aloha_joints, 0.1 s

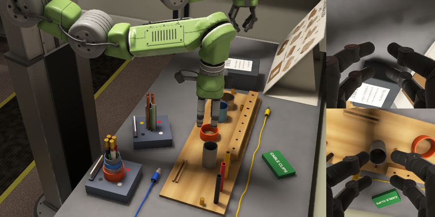R joints -20 4 50 49 48 -132 -49, 525 -35 977, -1 -1 -100, -46 89 0, 25, tips 18 -21 146, 18 21 147, -18 20 147, -18 -20 147. L joints 54 38 -28 101 123 144 -76, 354 575 957, 0 -1 -100, 82 58 0, 15, tips 18 16 147, 18 -15 147, -18 -15 147, -18 15 147. Torso joints 842. Base. Camera 872 -772 1626, -44 66 -61, 83 55 0
[0.948, 0.655, -0.480, 1.761, 2.151, 2.519, -1.330, 0.12, 0.018, 0.016, 0.147, 0.018, -0.015, 0.147, -0.018, -0.015, 0.147, -0.018, 0.015, 0.147, -0.348, 0.069, 0.880, 0.863, 0.841, -2.301, -0.858, 0.20, 0.018, -0.021, 0.146, 0.018, 0.021, 0.147, -0.018, 0.020, 0.147, -0.018, -0.020, 0.147, 0.842, 0.000, 0.000, 0.000]

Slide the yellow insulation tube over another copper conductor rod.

[0.948, 0.655, -0.481, 1.760, 2.150, 2.519, -1.331, 0.12, 0.018, 0.016, 0.146, 0.018, -0.016, 0.147, -0.018, -0.016, 0.147, -0.018, 0.016, 0.147, -0.309, 0.288, 0.691, 0.775, 0.765, -2.182, -1.129, 0.20, 0.018, -0.021, 0.147, 0.018, 0.021, 0.147, -0.018, 0.020, 0.147, -0.018, -0.020, 0.147, 0.842, 0.000, 0.000, 0.000]
